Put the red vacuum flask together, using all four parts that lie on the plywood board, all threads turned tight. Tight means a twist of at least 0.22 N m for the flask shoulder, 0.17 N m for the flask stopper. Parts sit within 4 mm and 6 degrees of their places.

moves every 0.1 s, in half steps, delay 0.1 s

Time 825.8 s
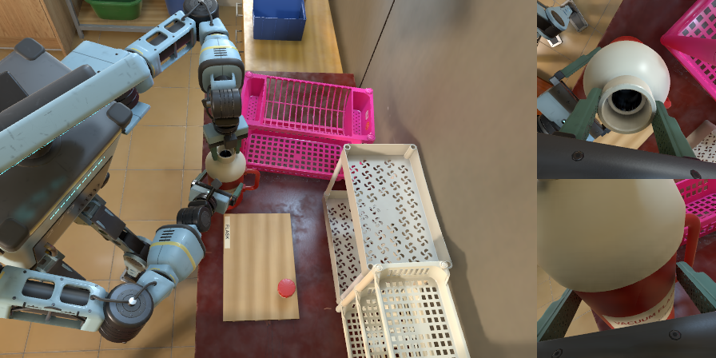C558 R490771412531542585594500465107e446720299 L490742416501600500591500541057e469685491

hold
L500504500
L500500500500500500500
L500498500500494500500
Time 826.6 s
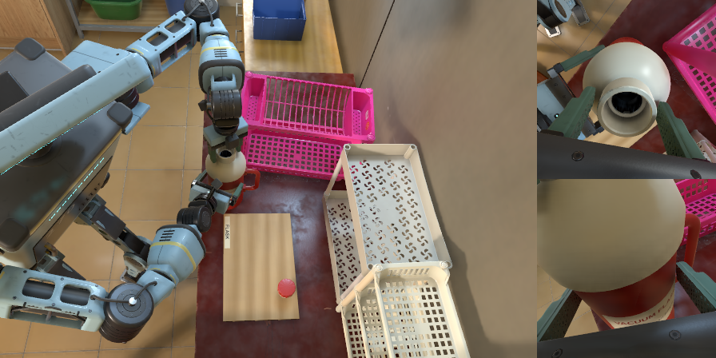C558 R490771412531542585594500465107e446719299 L490742417500600500581500559070e469686491

L500500500501396498500
L500500500503390499500
L500498500500390500500
L500500500500390500500
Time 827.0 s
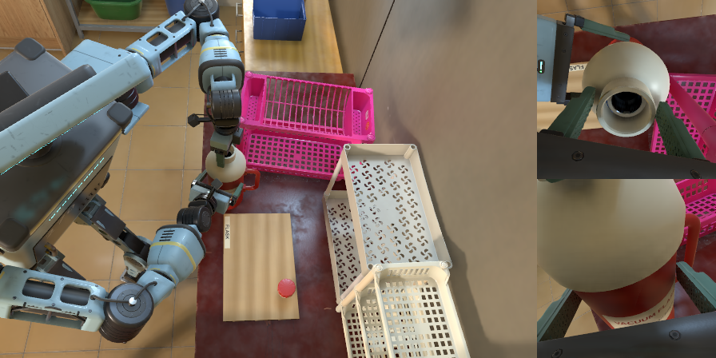C558 R490771412531542585594500465107e446719299 L490742417500600500517500598070e469686491

L500500500501390498500
L500500500501390498500
L500500500500390500500
L500500500500388500500
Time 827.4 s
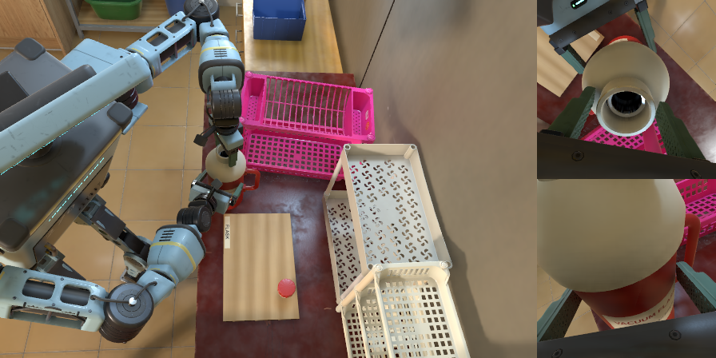C558 R490771412531542585594500465107e446719299 L490742417500600500440500580070e469686491

L500500500500388500500
L500500500503390499500
L500500500503390499500
L500500500501390498500
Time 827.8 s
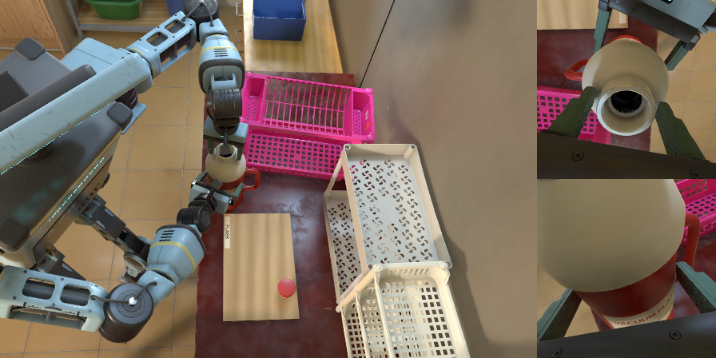C558 R490771412531542585594500465107e446719299 L490742417500600500400500499070e469686490

L499500502500390500500
L500500500500390500500e501494503
L500500500501388498500
L500500500501388498500
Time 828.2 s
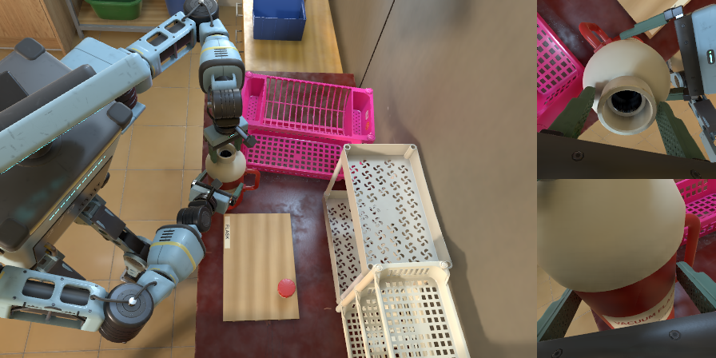C558 R490771412531542585594500465107e446719299 L490742417500600500426500433070e469686491

L498500499500390500500
L500498500500390500500
L500500500502390501500
L500500500503390499500
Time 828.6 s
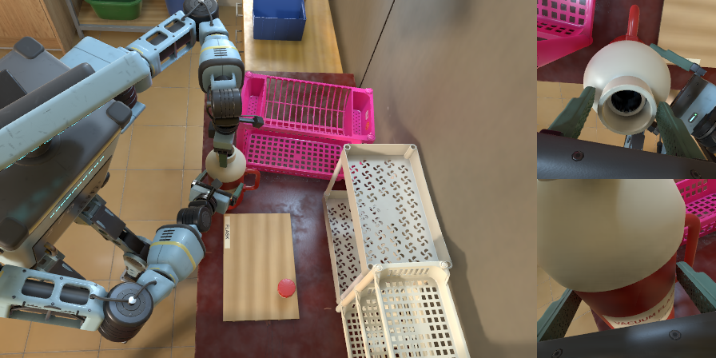C558 R490771412531542585594500465107e445719299 L490742417500600500500500400070e468686491

L500500500503390499500
L500500500500390500500
L500500500500394500500
L499500502501402498500
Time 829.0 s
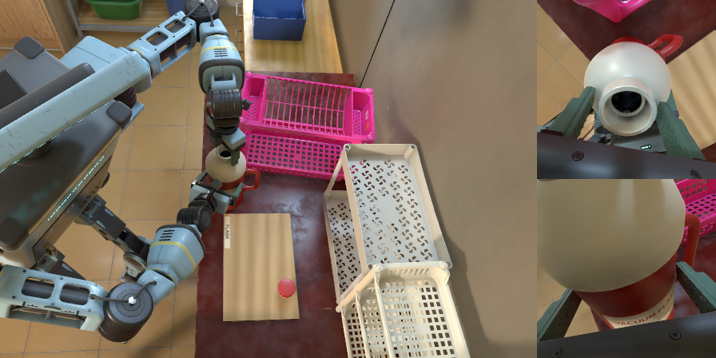C558 R490771412531542585594500465107e445719299 L490742417500600500580500440070e469686491

L500500500501416498500
L500500500500434500460
L500500500500462500460
L500500500500488500460
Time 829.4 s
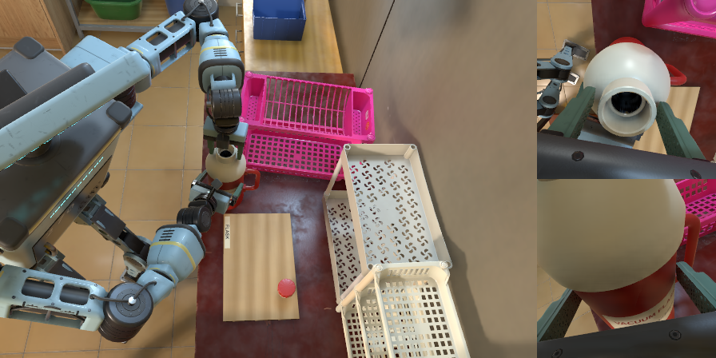C558 R490771412531542585594500465107e445719299 L490742417500600500600500492062e468686491

L500500500500500500460
L500500500500506500490
L500500500500528500490
L500500500500556500490
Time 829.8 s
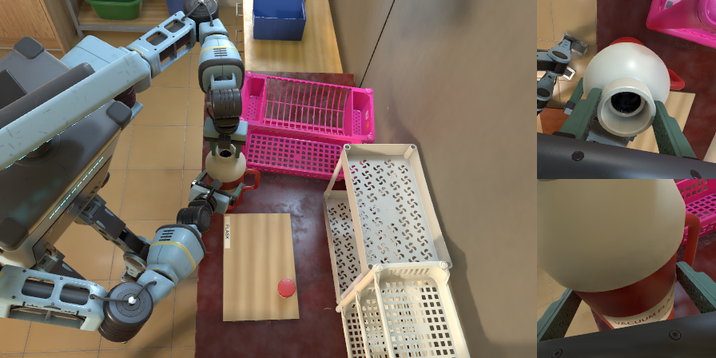C558 R490771412531542585594500465107e445719299 L490742417500600500600500493057e468686491

L500500500499580502500
L500500500499596502500
L498500499499606502500
L498500499499610502500e502498501
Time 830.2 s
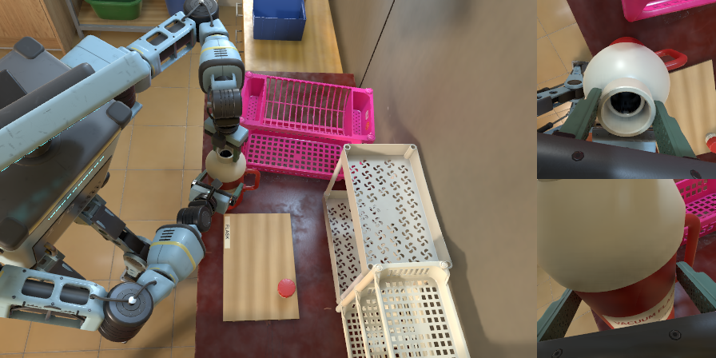C558 R490771412531542585594500465107e445719299 L490742417501600500575500434057e469686491

L498500499499610502500
L497500501499610502500
L497500501499610502500
L497500501501610504500
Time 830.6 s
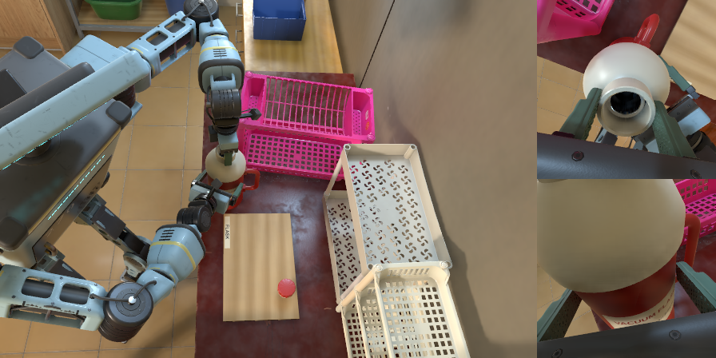C558 R490771413531542585594500466107e445719300 L490742417501600500502500400057e468686491

L499500502501610504500
L499500502501610503500
L499500502499610502500
L499500502501610503500e502500501
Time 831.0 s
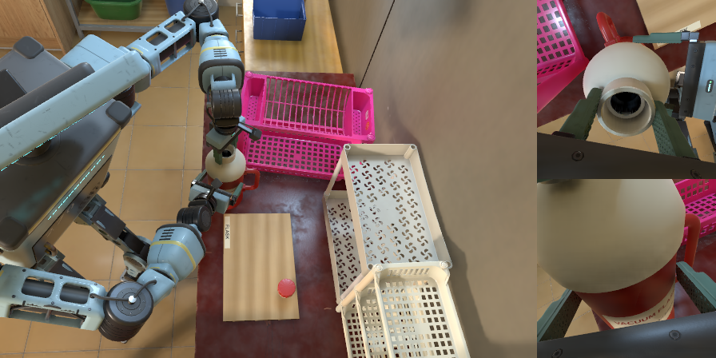C558 R490771413531542585594501466107e446719300 L490742417501600500435500424057e468686491

L499500502501610503500
L499500502501610503500
Re499502496 L499500502501610503500e503494499
L499502502501610503500
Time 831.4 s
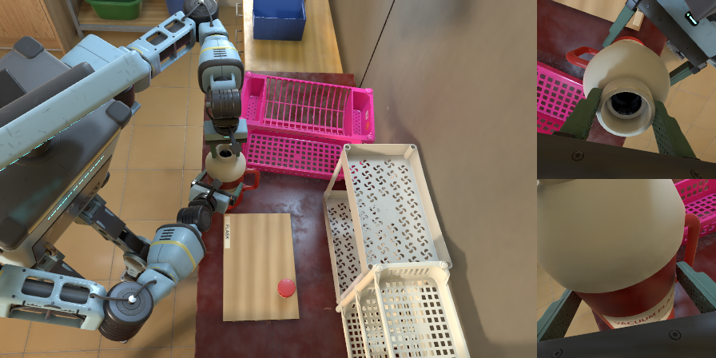C558 R490771413531542585594501466107e446719300 L490742417501600499400501505057e468686491

L499502502501620503500
L501502503501614503500
L501502503501610503500
L501502503501610503500
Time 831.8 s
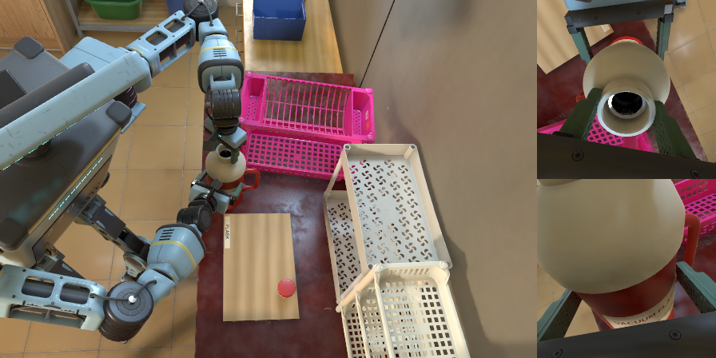C558 R490771413531542585594501465107e446718300 L490743417501600499437501578057e468686491

L501502503502610501500
L501502503502610501500
L501502503502610501500
L501502503502610501500
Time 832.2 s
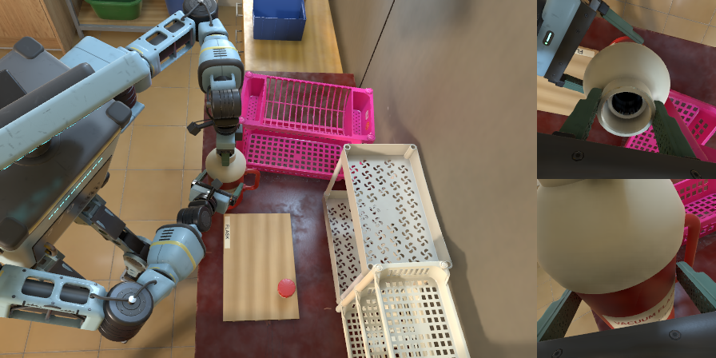C558 R490771413531542585594501465107e446719300 L490743417500600499504501600057e468686491

L502502501502606501500
L502502501502598501500
L500502500502584501500
L500502500502564501500
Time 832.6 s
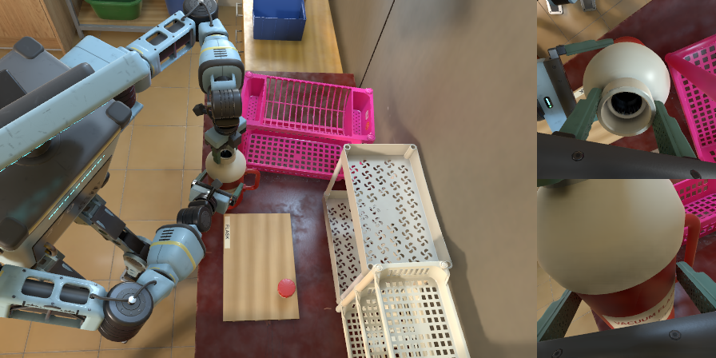C558 R490771412531542585594501465107e445719300 L490743417500600499579500562057e468686491

L500502500502538501500
hold
hold
hold
